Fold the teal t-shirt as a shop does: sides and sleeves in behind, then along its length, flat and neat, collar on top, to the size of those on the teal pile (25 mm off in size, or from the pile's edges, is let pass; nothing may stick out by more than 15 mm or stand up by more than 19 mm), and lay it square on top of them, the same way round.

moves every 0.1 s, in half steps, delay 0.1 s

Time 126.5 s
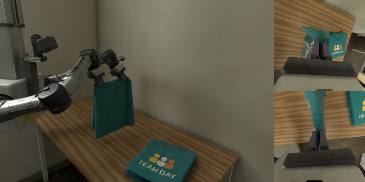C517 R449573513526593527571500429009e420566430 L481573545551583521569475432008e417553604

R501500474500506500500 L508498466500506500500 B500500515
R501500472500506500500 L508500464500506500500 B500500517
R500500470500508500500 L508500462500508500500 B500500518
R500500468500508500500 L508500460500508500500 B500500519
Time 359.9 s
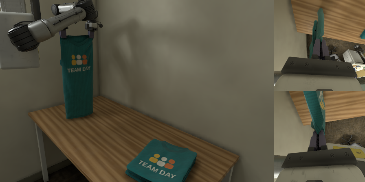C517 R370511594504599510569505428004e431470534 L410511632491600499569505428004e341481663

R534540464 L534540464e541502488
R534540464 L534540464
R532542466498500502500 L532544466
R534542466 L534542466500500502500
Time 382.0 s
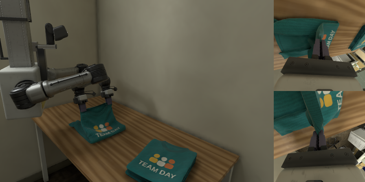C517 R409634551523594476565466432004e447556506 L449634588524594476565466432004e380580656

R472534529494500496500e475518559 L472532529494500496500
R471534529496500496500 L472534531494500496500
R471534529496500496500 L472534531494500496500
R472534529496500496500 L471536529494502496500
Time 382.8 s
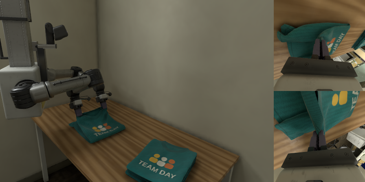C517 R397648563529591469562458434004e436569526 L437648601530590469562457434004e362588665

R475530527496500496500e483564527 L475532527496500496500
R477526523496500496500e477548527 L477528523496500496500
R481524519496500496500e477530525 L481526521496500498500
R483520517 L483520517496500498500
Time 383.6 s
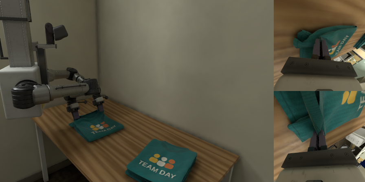C517 R390657570533588465560452436004e429585534 L430657608533588466561453436004e351591668

Re500512498 L500500502
R500502500
hold
hold
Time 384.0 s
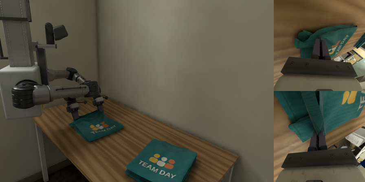C517 R390657570533588465560452436004e429586534 L430657608532588465560452436004e351591668

hold
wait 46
L502500498
R502500498500502500500 L504500496 B500500502
R504500496 L506500494500502498500 B500500505
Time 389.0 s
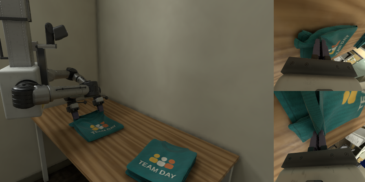C517 R390657570533588465560452436004e429586534 L430657608532588465560452436004e351591668

R504500494500504500500 L509500490 B500500508
R506500492500504500500 L511500487500504500500 B500500510
R509500490500504500500 L515500485500506500500 B500500512
R511500489500506500500 L519500481500506500500 B500500514
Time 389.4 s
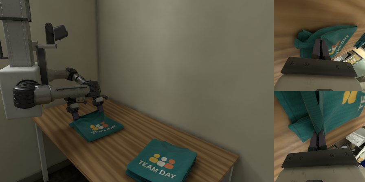C517 R390657570533588465560452436004e431586535 L430657608533588465560452436004e350592667

R511500489500508500500 L521500479500506500500 B500500517
R513500487500508500500 L521500475500506500500 B500500519
R513500485500508500500 L523500475500508500500 B500500520
R515500483498508500500 L526500471500508500500 B500500521
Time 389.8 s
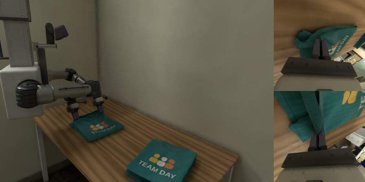C517 R390657570533588465560452436004e433586537 L430657608533588465560452436004e349593666

R517500483498508500500 L528500469500510500500 B500500523
R517500483500510500500 L528500469500510500500 B500500524
R515500483500510500500 L528498469500510500500e541498486 B500500524
R515498481500510500500 L530498469500508498500 B500500524
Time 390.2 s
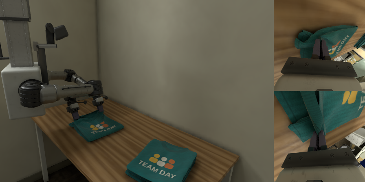C517 R390657571533588465560452436004e435586540 L430657608533588465560452436004e347594664

R517500481500510500500 L530500469500508498500 B500500524
R517500483500508500500 L528502469500510500500 B500500524
R515500483500508500500 L528500469500510500500 B500500523
R515500483500508500500 L526500471500508500500 B500500522
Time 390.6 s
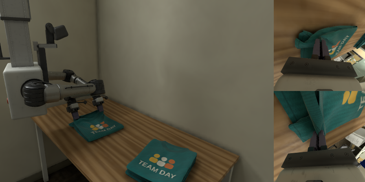C517 R390657571533588466561452436004e437586544 L430657609533588465560452436004e345595662

R515500485500508500500 L523500473500508500500 B500500521
R513500487498508500500 L523500475500508500500 B500500519
R511500487498508500500 L521500477498506500500 B500500517
R511500489500506500500 L519498481498506500500 B500500516
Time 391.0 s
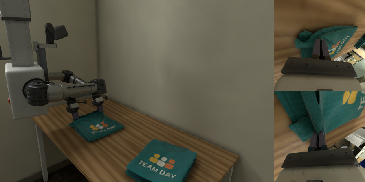C517 R390657571533588465560452436004e439586547 L430657609533588465560452436004e344596660

R509500490500506500500 L517498483500506500500 B500500514
R506500492 L513500487 B500500511
R506500494500504500500 L511500489500502500500 B500500509
R504500496 L506500492500502500500 B500500506
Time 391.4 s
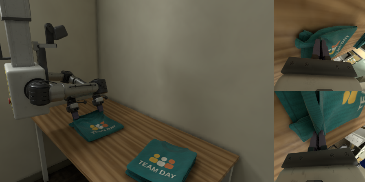C517 R390657571533588465560452436004e440586549 L430657609533588465561452437004e342596658

R502500498 L504500496 B500500504
R500500498
L500500500
hold
hold
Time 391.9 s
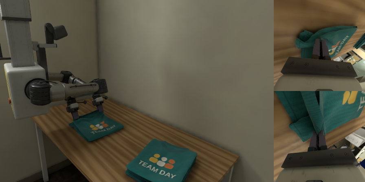C517 R390657571533588465561452437004e440586549 L429657609533588465561452437004e342597658

hold
R500502500502500502500 L500502500502500502500
R498506502504500504500 L500506502504500502500
R498512502506500506500 L498512502506500506500
R498518504510500509500 L496518504510500509500
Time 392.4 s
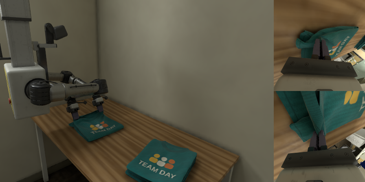C517 R389659571531590468562455435004e441587548 L429659609531589467562455436004e343596658

R498522504511500511500 L498520504511500511500
R496524504513500513500 L498522502513500513500
R496524504513500513500 L498524502513500513500
R496524504513500513500 L496524504513500513500
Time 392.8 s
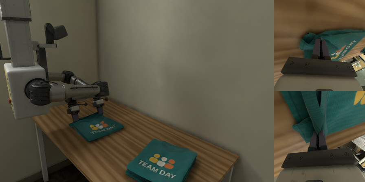C517 R389664572523594476565467432004e444591545 L429663610523594476565466432004e348596656

R496524504513502513500 L494524504513500513500
R496524504513502513500 L496522504513502513500
R496522504513500513500 L498522504513502513500
R496520504511500513500 L496520506513500511500
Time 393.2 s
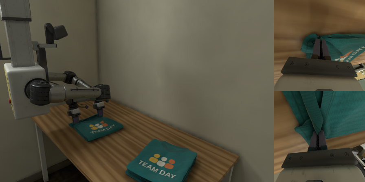C517 R388669573514598486567481429004e447595541 L428668611513598486567480429004e353596653

R496516502508500508500 L496514504510500509500
R496512502506500506500 L496512502
hold
L496508500502500502500
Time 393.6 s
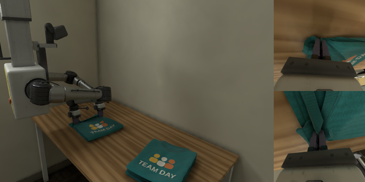C517 R388670573510599489568485428005e449597538 L428669611511599488568484428004e355596652

L496506500
hold
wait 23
R496508500 L494506500
R494508502 L492506502
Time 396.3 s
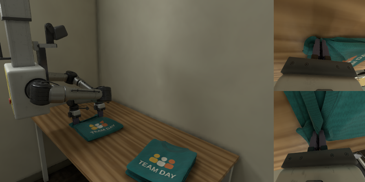C517 R388670573510599489568485428005e449597538 L428669611510599489568485428004e355596652

R490508505 L490506505
R486508509 L486506509
R481506515 L481506515
R479506519 L479506519
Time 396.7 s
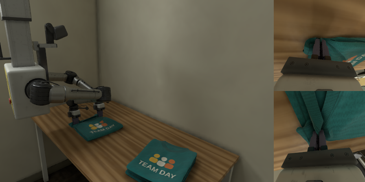C517 R386670575511599489568485428005e447597540 L426669613511599489568485428004e353596653

R475508521 L475506523
R473508523 L473506525
R471506525e475504525 L471506529e475492513
R471506527 L471506529
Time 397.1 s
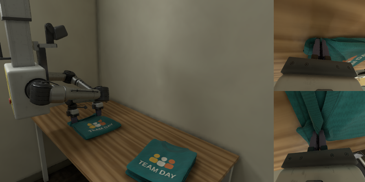C517 R382670579511599489568484428005e443598544 L422669617511599489568485428004e348595656

R471508527 L471506529
R471508527 L471506525
R471506525 L471506525
R471506525 L471506527
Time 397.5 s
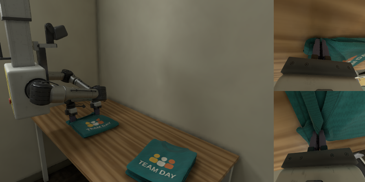C517 R376670585511599489568485428005e438599549 L416669623511599489568485428004e342594659

R473508525 L471506529
R471508527 L471506527
R473506527 L471506525
R471506525 L471506525
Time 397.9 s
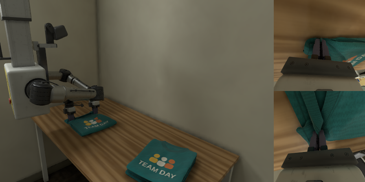C517 R372670590511599489568485428005e432600553 L412669628511599489568485428004e336593661

R471508525 L471506527
R471506525 L471506527
R471506525 L471506527
R473508525 L471506525
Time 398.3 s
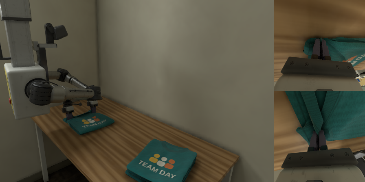C517 R367670595511599489568485428005e427601556 L407669633511599489568485428004e330593662

R475508523e473500517 L473506523e480492505
R477506519e477500513 L477506521
R481506515 L481506517
R483508511 L483506513
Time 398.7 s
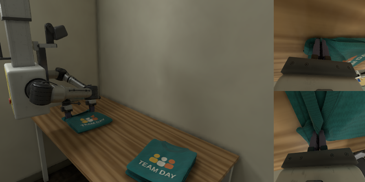C517 R363670600511599489568485428005e422601559 L403669637510599489568485428004e326591664

R488508507 L488506507
Re494518498 L492506506
R494506502 L494506504
hold
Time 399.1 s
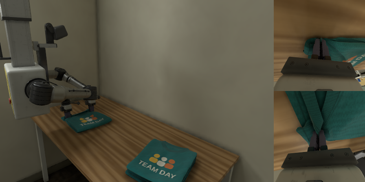C517 R362670600511599489568485428005e421602559 L402669638510599489568485428004e325591664

hold
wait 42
R496502500 L496500500
R496496498500500500500 L496496498500500500500
R500486496498500500500 L500486496498500498500
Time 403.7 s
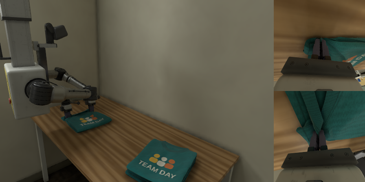C517 R362669600511599489568485428004e421602559 L402669638510599489568485428004e325591664

R502476492496500498500 L504476494
R507462490496500496500 L509462490496500496500
R513452487496500496500 L513454487496500496500
R517442483 L517444483
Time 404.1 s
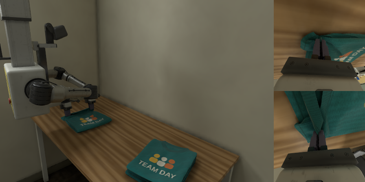C517 R364662598513598487568482429004e423598559 L403662636513598487567482428004e324588664

R521438477500500500500 L523440479500500500500
R525436473502500502500 L525438473502500502500
R529440471502500504500 L528440471502500504500
R532442470 L532442468502500504500e538464494
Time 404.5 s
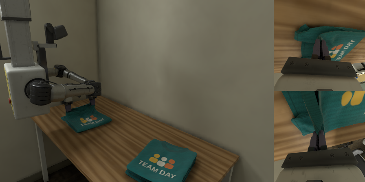C517 R369649593511599488568484428004e432591555 L409649631512599488568483428004e329583664

R532444468502500502500e545462472 L534446466504500502500
R534446464504500502500 L534446464504500502500
R536450462504500504500 L536448464502500502500
R538454460 L538452462502500504500
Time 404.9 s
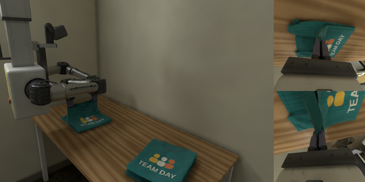C517 R377636585509599491568487428004e442584548 L417636623510599490568486428004e338576662

R538454460502500502500 L540452458504500504500
R540456458502500502500 L542454458
R542456456502500504500 L542456458504500502500
R542460456502500504500 L542458456
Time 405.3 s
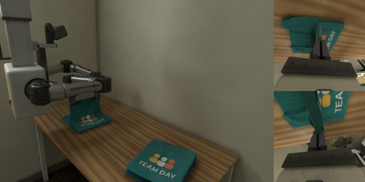C517 R385626576507600493569490428004e451579538 L425626614507599493568490428004e349571657

R542460456502500502500 L542458454502500502500
R542462456504500502500 L542462456504500504500
R542462456 L542462456504500504500e556470461
R544462456502500504500 L544462454504500502500
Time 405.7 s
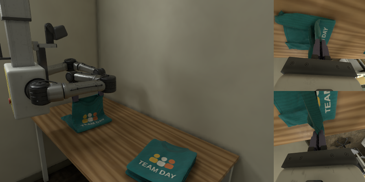C517 R393619567505600495569493428004e460574526 L433619605505600495569492428004e361566650

R544464456502500504500 L544464456504500502500
R542466454504500504500 L544466456504500502500
R542466454 L542466454502500504500
R544466454502500502500 L543466452502500504500
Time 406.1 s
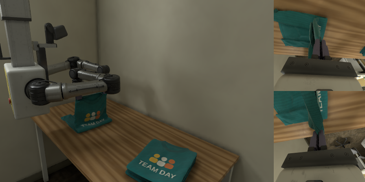C517 R402611558503600497569496428004e467571511 L442612596503600497569496427004e372562640

R544468456504502502500 L544466456504500502500e547476446
R538472458 L540470460504500502500
R534476464502500502500 L534476466
R527480473 L526482471502500502500
